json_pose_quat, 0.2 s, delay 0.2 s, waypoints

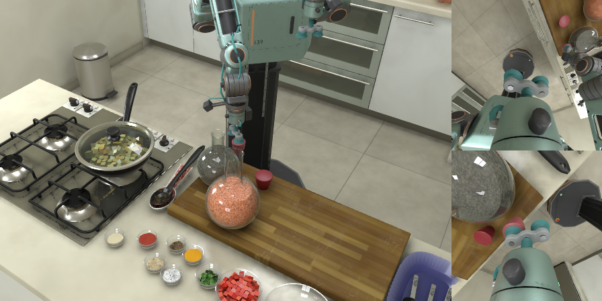R 516 -234 125, 3 1 -100, -98 -17 -3, 0. L 487 -20 434, 0 0 -100, 0 -100 0, 40. Camera 1607 -517 999, -75 17 -64, 21 98 1
{"right": {"position": [0.516, -0.234, 0.125], "rotation": [0.012, -0.766, 0.642, -0.010], "gripper": 0.000}, "left": {"position": [0.487, -0.020, 0.434], "rotation": [0.000, 1.000, 0.000, 0.001], "gripper": 0.040}}

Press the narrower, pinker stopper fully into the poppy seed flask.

{"right": {"position": [0.518, -0.234, 0.125], "rotation": [-0.006, -0.766, 0.642, 0.001]}, "left": {"position": [0.488, -0.020, 0.433], "rotation": [0.000, 1.000, 0.000, 0.000]}}
